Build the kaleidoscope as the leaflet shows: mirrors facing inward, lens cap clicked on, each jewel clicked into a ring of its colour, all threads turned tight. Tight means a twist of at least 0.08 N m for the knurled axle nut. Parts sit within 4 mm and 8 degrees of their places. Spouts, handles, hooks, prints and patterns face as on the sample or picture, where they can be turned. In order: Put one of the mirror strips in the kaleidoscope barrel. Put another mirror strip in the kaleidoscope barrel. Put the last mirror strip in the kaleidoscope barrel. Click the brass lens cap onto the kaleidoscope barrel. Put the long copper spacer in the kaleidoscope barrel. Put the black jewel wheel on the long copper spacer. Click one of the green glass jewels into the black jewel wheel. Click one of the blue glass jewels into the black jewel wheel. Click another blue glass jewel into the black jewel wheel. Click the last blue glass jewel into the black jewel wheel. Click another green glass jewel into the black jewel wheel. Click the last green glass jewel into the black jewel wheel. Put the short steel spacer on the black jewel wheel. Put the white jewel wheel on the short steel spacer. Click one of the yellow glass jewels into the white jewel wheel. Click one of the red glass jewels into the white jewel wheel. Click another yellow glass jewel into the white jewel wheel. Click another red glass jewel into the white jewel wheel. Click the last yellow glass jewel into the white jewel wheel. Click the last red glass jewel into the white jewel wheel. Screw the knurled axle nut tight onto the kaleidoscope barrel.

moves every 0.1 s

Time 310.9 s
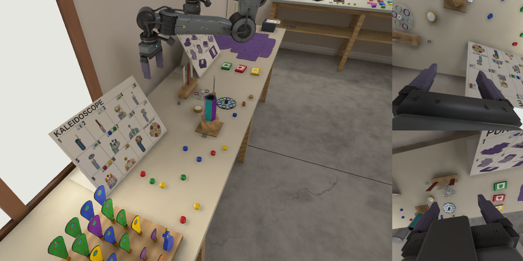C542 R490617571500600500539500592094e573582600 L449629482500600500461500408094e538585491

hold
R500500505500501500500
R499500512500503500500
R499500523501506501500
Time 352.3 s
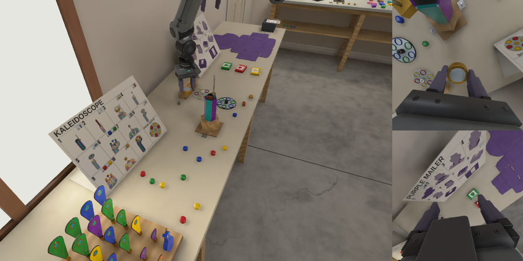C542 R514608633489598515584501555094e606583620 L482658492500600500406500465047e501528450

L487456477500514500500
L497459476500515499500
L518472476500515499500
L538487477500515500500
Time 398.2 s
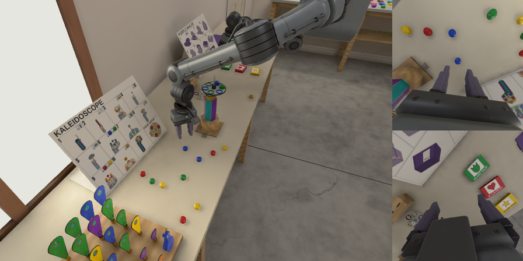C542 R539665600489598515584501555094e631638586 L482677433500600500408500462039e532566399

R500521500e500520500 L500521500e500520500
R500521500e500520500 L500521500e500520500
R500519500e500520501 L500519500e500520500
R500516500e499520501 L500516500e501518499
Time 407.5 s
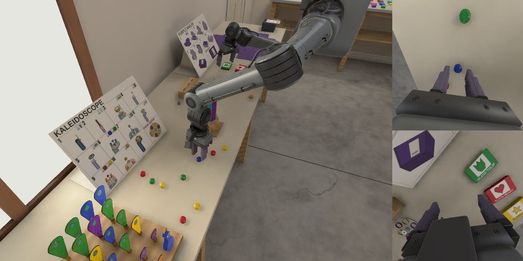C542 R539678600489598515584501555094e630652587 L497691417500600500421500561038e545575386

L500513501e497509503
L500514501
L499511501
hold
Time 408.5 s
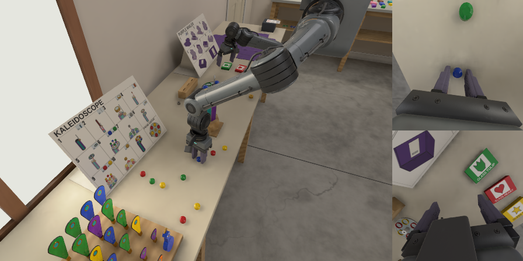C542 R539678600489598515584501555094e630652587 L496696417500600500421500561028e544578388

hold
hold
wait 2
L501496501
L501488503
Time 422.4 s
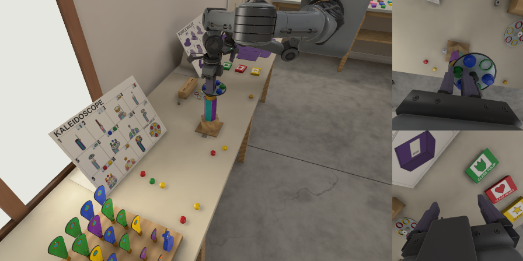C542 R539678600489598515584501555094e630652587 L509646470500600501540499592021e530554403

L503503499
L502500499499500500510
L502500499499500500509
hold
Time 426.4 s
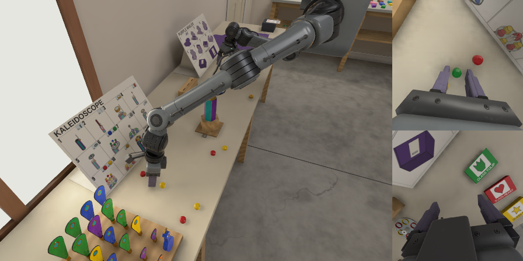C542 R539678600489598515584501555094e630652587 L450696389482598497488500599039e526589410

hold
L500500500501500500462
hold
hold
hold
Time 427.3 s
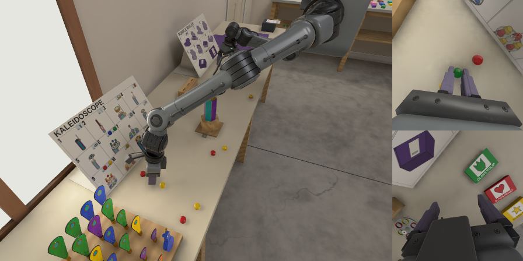C542 R539678600489598515584501555094e630652587 L450696390482598498488500599021e526589410

L504483506
L510476516500497500500
L516472528500495499500
L520470535500495499500
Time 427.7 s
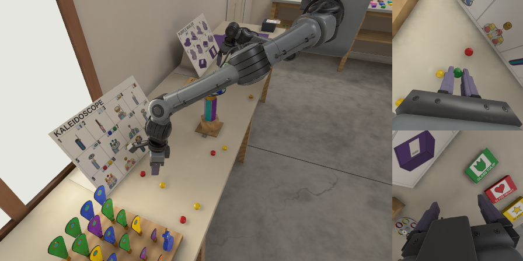C542 R539678600489598515584501555094e630652587 L454686397482598497483500599021e531579400

L522469537500494500500
L522468538500494500500
L522468538500494499500
L521468538500494499500e507488492
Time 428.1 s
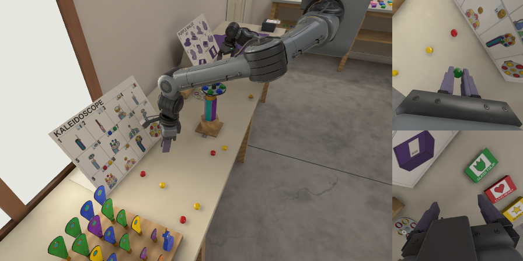C542 R539678600489598515584501555094e630652587 L464672413482598495474500597021e539573392

L522469538501494499500e506490496
Re500500500 L522469538501494499500e502491498
L522469537500493499500e498490503
L522468538500493499500e495491505
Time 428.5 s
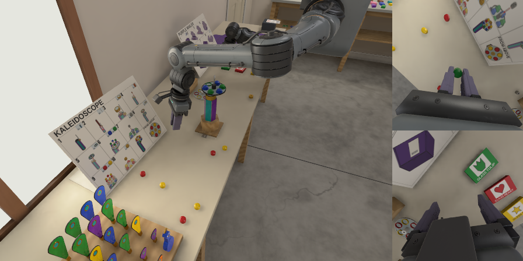C542 R539678600489598515584501555094e630652587 L474658429482598494465500594021e540568390

L522468538500494499500
L522469538500494499500e489486512
L522469538500494499500e488478514
L522471540500494499500e486472519
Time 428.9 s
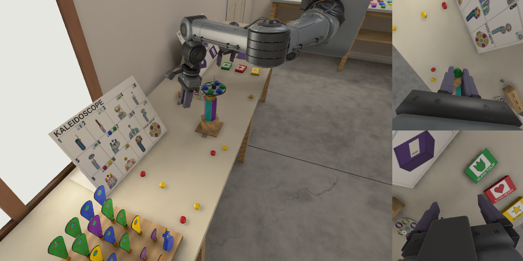C542 R539678600489598515584501555094e630652587 L484643446483598492457499590021e537562394

L524475541500493499500e485467524
L525481543500493499500e485464529
L526487545500494499500e484465535
L527493546500494499500e485467537
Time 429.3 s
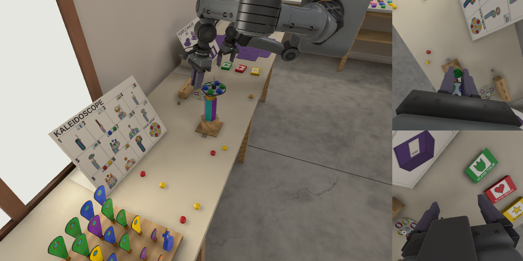C542 R539678600489598515584501555094e630652587 L495634465484598490448500586021e531547406

L526498546501494499500e485474541
L525504543500494499500
L523508538500495499500
L515514525501497500500
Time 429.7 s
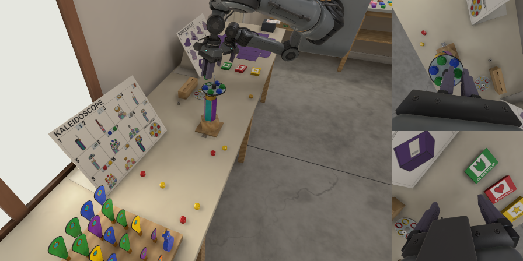C542 R539678600489598515584501555094e630652587 L506636483486598489441501581021e524539424

L506517511501498500500
L501513502
L499506500
hold
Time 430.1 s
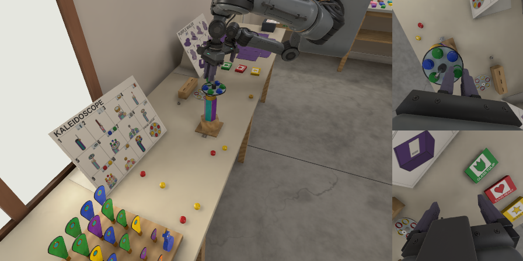C542 R539678600489598515584501555094e630652587 L508641486486598489440500580021e521542428

hold
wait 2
L501505500
L501510500
L501510500
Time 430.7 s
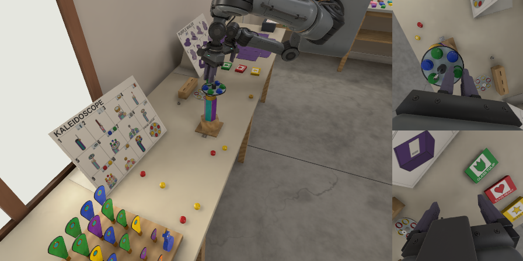C542 R539678600489598515584501555094e630652587 L508643486486598489440500580021e521543428

L500508500
L500507499
L500507499
L501507499
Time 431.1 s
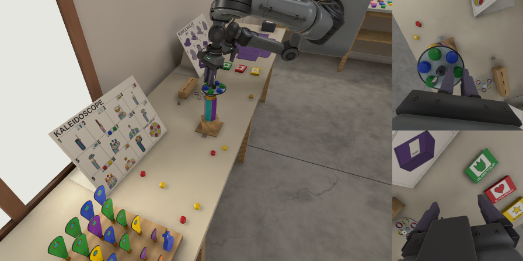C542 R539678600489598515584501555094e630652587 L508646486486598489440500580021e520545428

L502508499
L502508499
hold
hold
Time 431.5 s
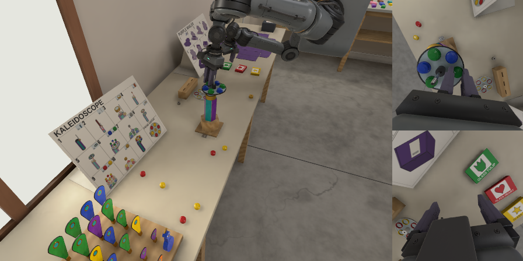C542 R539678600489598515584501555094e630652587 L508646486486598489440500580021e520545429

L501503498
L500500498
L500500499
hold
hold
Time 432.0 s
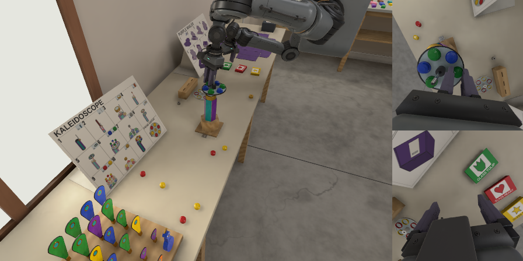C542 R539678600489598515584501555094e630652587 L508646486486598490440500580021e520545428

hold
hold
L500500499500500500510
L500500499500500500509
hold
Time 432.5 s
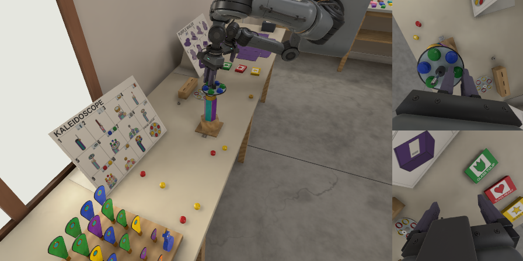C542 R539678600489598515584501555094e630652587 L508646486486598490440500580022e520545428

hold
hold
hold
L499496502e501494503
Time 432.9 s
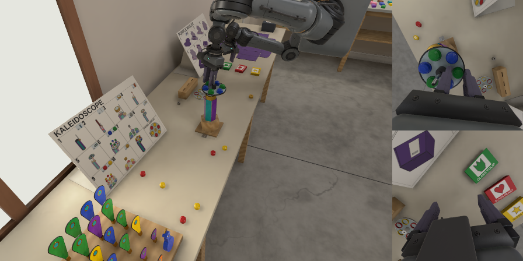C542 R539678600489598515584501555094e630652587 L508646486486598489440500580030e520545428

L498489503
L490483508500500499505
L480481517501500498500
L472489525502500498500
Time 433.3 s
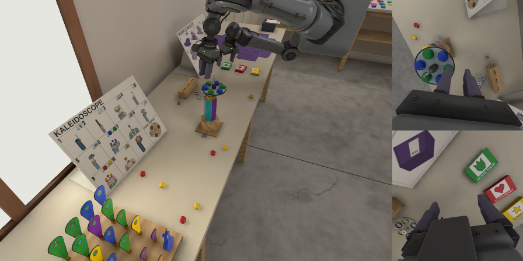C542 R539678600489598515584501555094e630652587 L503639490487599490440500580030e521541430

L468504528502500498500
L470520526502500497500
L476533522502500497500e489518527
L479541519502500498500e490522526
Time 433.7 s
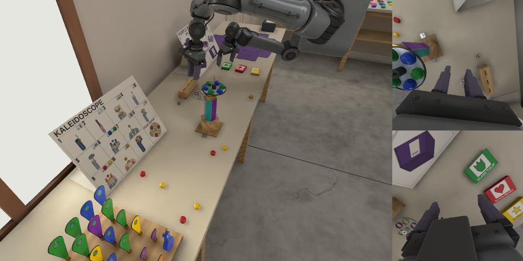C542 R539678600489598515584501555094e630652587 L490647501492599493440501580035e516546443

L480543518502500498500e491526525
L480543517502500498500e492530526
L480543517502500499500e494530526
L480543518503500499500
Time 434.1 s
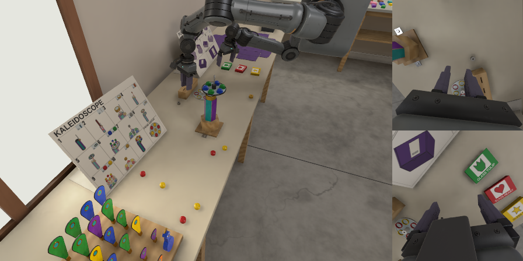C542 R539678600489598515584501555094e630652587 L481665509495600495440501580035e513559455

L480543518503500498500e498539525
L480542517502500498500e501541528
L482540516502500498500
L485532514502500499500
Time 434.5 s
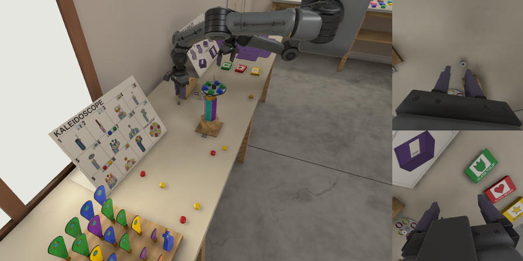C542 R539678600489598515584501555094e630652587 L473683517499600499440500580035e514575468

L489524509
L493514505501500500500
hold
L499501500
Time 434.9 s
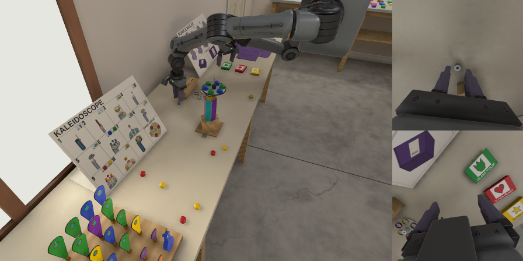C542 R539678600489598515584501555094e630652587 L470690520500600500440500580035e516582474

hold
hold
L499509499
L498517498
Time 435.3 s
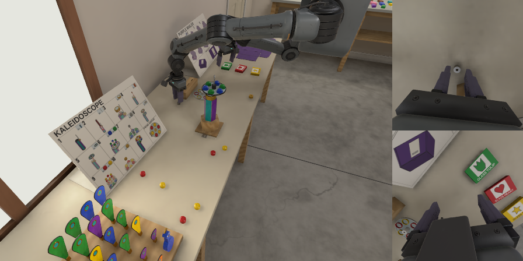C542 R539678600489598515584501555094e630652587 L469692520500600500440499580035e516583475

L500517499
L500511500
L500505500
hold
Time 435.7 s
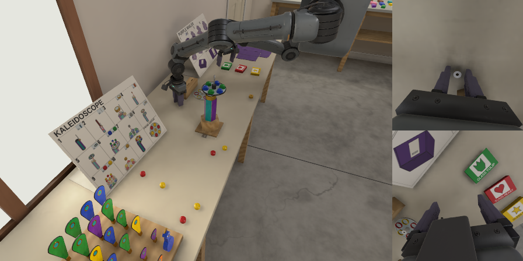C542 R539678600489598515584501555094e630652587 L469697519500600500440500580035e517587477

L500500499500500500466
hold
L500500500
hold
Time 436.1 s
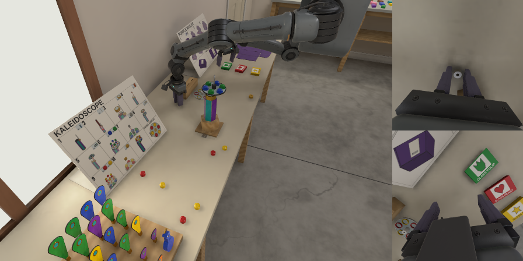C542 R539678600489598515584501555094e630652587 L469697519500600500440500580022e517587477

hold
hold
L500499500
L501492499
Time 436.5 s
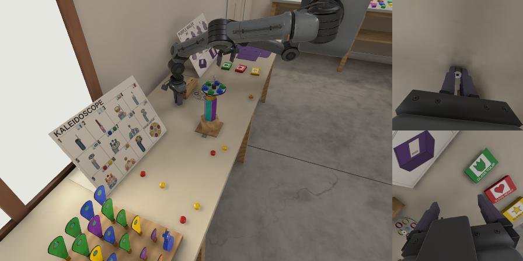C542 R539678600489598515584501555094e630652587 L470697519500600500440500580017e517587477

L502482498500499500500
L507471493499498500500
L512463488499497499500
L516457485500496499500
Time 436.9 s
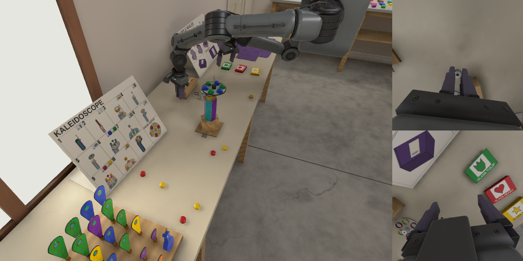C542 R539678600489598515584501555094e630652587 L473683516500600500437500578017e514577467

L518455484500496500500
L519455483500496500500
L520456482500496499500
L522458480500496499500
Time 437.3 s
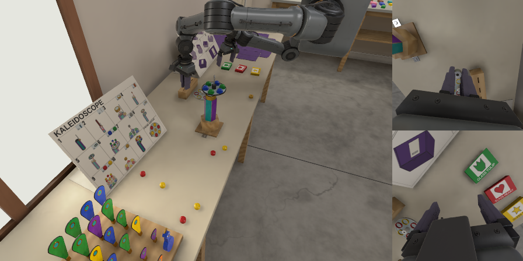C542 R539678600489598515584501555094e630652587 L481665509499600500433499574017e512564450

L524459478500496499500
L526461476499496499500e509475465
L527464475499496499500e511473469
L528465474500496499500e514473468
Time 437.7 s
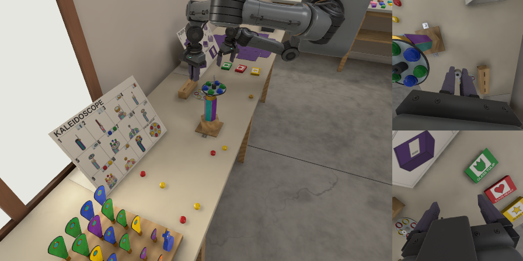C542 R539678600489598515584501555094e630652587 L492648499499600500429499570017e516553434

L529466474500495499500e516476467
L530467473499495499500e519475468
L530468473499496499500e521477469
L528469474500496499500e523478471
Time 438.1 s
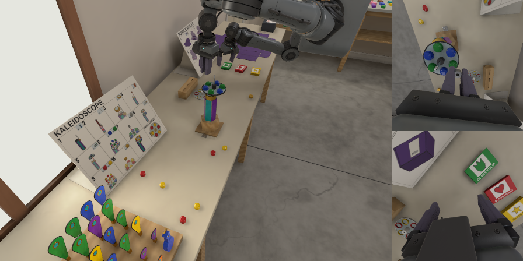C542 R539678600489598515584501555094e630652587 L506631485499600500424499565017e524543419

L525472476500496499500e522483473
L519481482
L513492489499499499500
L506499496
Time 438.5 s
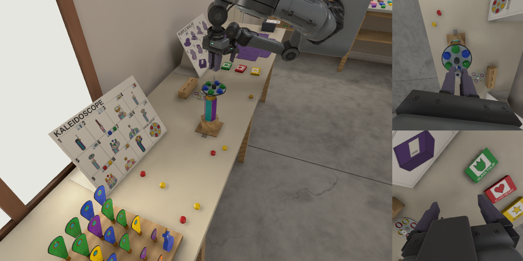C542 R539678600489598515584501555094e630652587 L513624479500600500422500562017e532539410

L501502499
hold
hold
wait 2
L500502500
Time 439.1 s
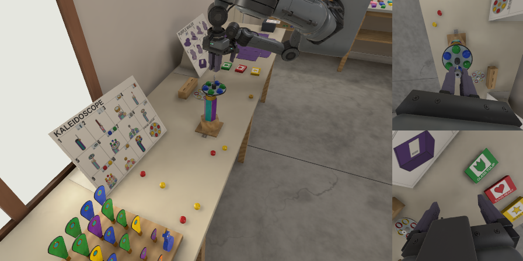C542 R539678600489598515584501555094e630652587 L513625478500600500422500562017e531539410

L500505499
L500506499
L500505500
L500505500501499500500
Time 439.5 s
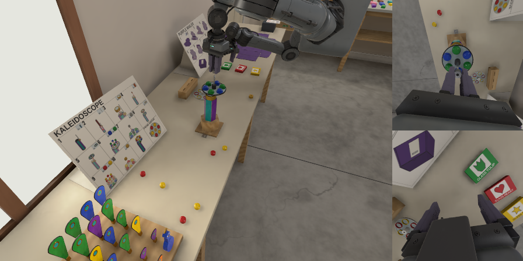C542 R539678600489598515584501555094e630652587 L513627478500600500422500562017e531540410

L500506500
L500506500501500499500
L500505500502500499500
L500505500503500499500
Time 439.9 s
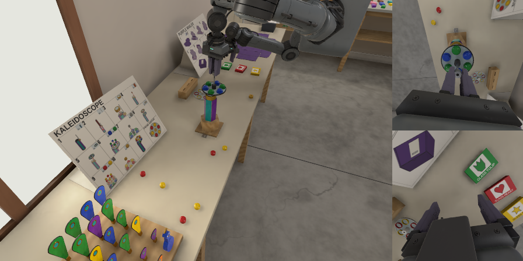C542 R539678600489598515584501555094e630652587 L513629478501600502421500561017e531542408

L500506499
L500506499502500499500
L500505499
L500505499501500500500
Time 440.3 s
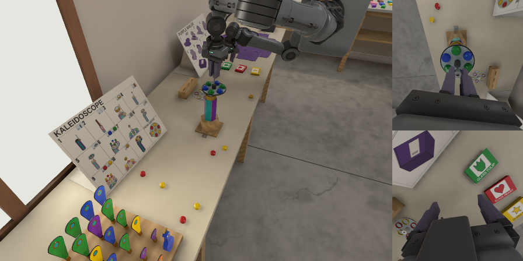C542 R539678600489598515584501555094e630652587 L513632478502600505421499561017e531544406

L500505499
L500505500
L499505500
hold
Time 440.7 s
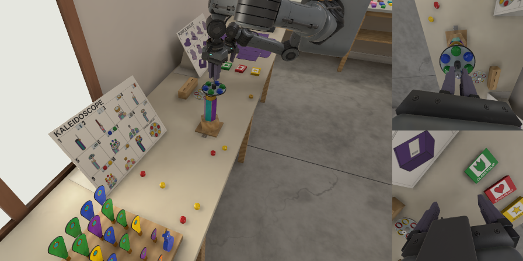C542 R539678600489598515584501555094e630652587 L513634478502600505421498562017e531546406

L500501499
hold
hold
L500500500
hold
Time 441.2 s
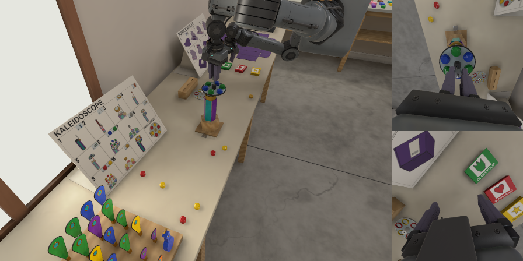C542 R539678600489598515584501555094e630652587 L513635478502600505421498562017e531546406

L500503500499500500500
L500509501497500501500
L500513501496500502500
L500515501496500502500e493497511
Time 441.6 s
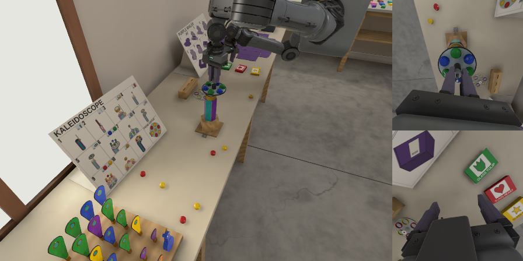C542 R539678600489598515584501555094e630652587 L513638478501600502421499562017e529546409

L501513500498500501510
hold
hold
hold
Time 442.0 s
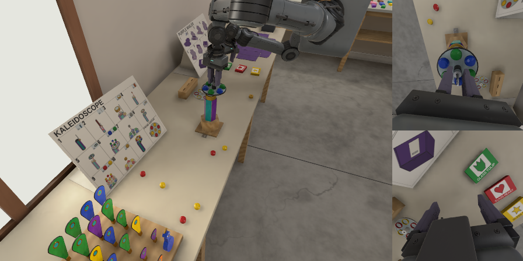C542 R539678600489598515584501555094e630652587 L513641478500600500421500561027e528546411

hold
hold
L500497501
L502491504
L506490513500499500509
